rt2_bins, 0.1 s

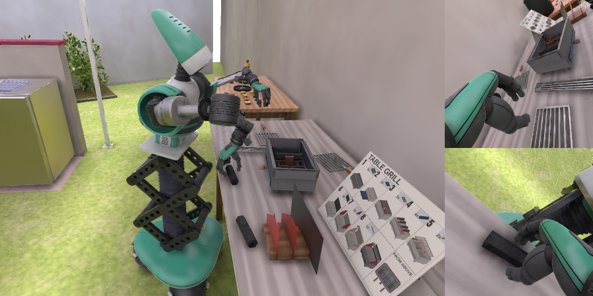R 299 -69 35, 23 10 -97, -88 -41 -25, 51, tips 15 14 124, 24 80 125, 6 80 125, -10 40 66, -22 39 60. L 368 400 210, 28 -21 -94, -70 62 -35, 32, tips 15 -23 124, 24 -70 125, 6 -70 126, -10 -41 66, -22 -39 60. Base. Camera 517 -1141 709, -21 87 -45, 97 25 2

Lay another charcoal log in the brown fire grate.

0 127 128 125 128 128 128 119 128 128 128 128 128 128 128 128 128 128 128 128 128 128 128 128 128 128 128 128 128 169 128 128 128 128 128 128 128 128 128 128 128 128 128 128 128 128 128 128
